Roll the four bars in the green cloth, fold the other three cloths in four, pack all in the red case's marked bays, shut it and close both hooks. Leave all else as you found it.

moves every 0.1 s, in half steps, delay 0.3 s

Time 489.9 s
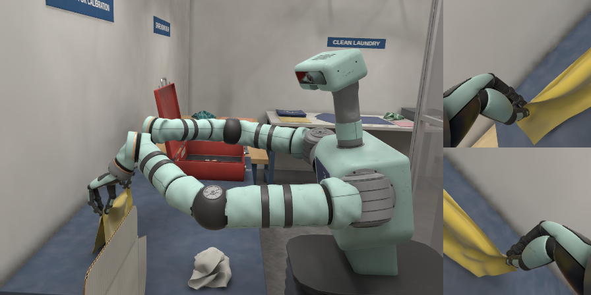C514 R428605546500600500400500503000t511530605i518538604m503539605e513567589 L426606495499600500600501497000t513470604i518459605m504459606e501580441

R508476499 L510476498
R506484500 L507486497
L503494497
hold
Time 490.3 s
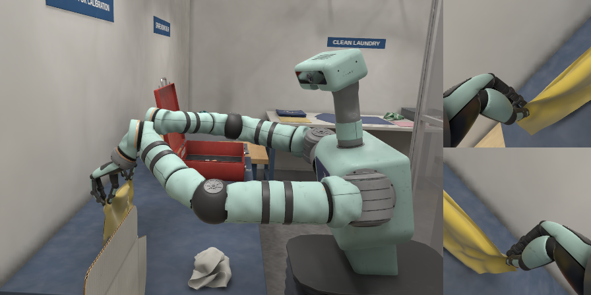C514 R430599546500600500400500503000t511530605i518538604m503539605e513564590 L428599495500600500600500497000t513470604i518459605m504459606e501577441

R502498499
L504496499
hold
hold
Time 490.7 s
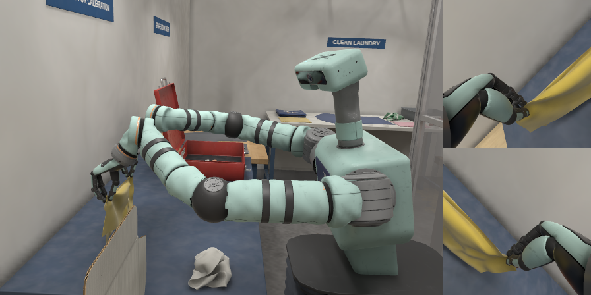C514 R430597546500600500400500503000t511530605i518538604m503539605e514563590 L429597495500600500600500497000t513470604i518459605m504459606e501576441

hold
hold
hold
hold
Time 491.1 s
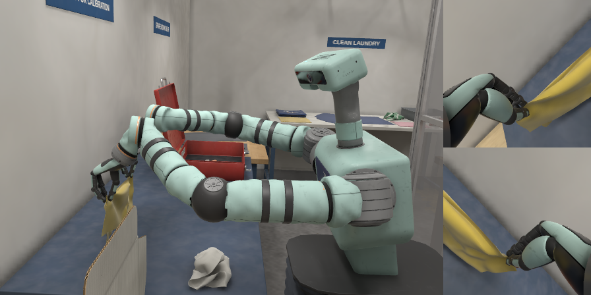C514 R430597546500600500400500503000t511530605i518538604m503539605e514563590 L429597495500600500600500497000t513470604i518459605m504459606e501576441

hold
hold
hold
R504496499
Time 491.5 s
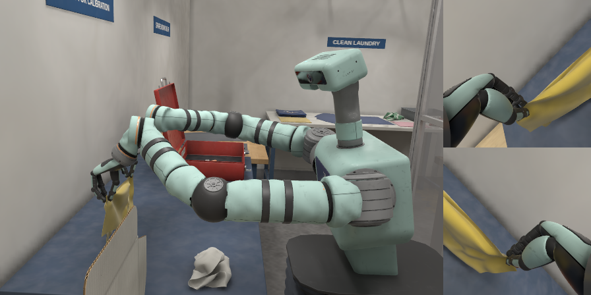C514 R430598546500600500400500503000t511530605i518538604m503539605e514563590 L429597495500600500600500497000t513470604i518459605m504459606e501576441

R505492496 L506492493
R507486491 L508486488
R509480486 L510482483
R510476483 L512478480
R512474482 L511474478
R512474482 L513474478
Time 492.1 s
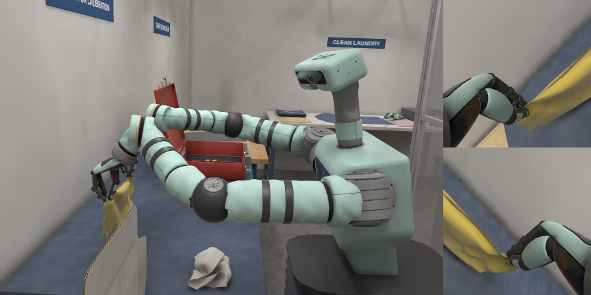C514 R431596545500600500400500503000t511530605i518538604m503539605e513562590 L429596493500600500600500497000t513470604i518459605m504459606e501576440

R512474482 L513474478
R513472480 L512472476
R513472480 L512472476t500489496
R512474480 L513474478
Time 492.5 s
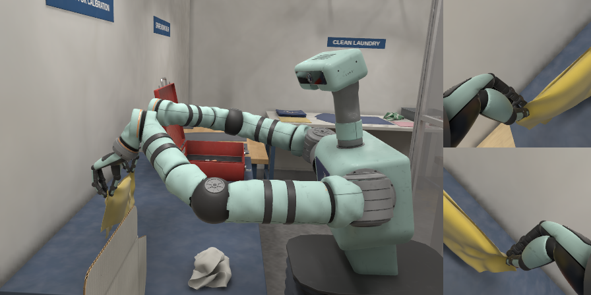C514 R433592542500600500400500503000t511530605i518538604m503539605e513560588 L431592489500600500600500497000t513470604i518459605m504459606e501574436

R510476483 L512476480
R511478485 L512476480
R510480487 L510480483
R507484491 L507484486
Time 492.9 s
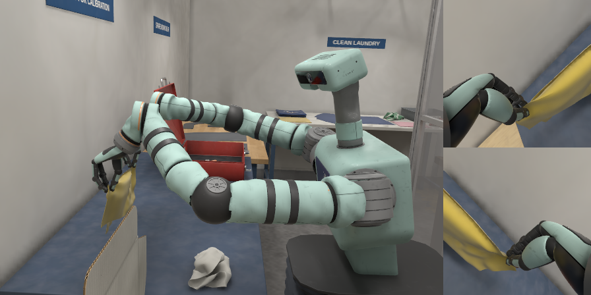C514 R435586537500600500400500503000t511530605i518538604m503539605e513557586 L433586484500600500600500497000t513470604i518459605m504459606e501573431

R507490495 L505490491
hold
hold
hold
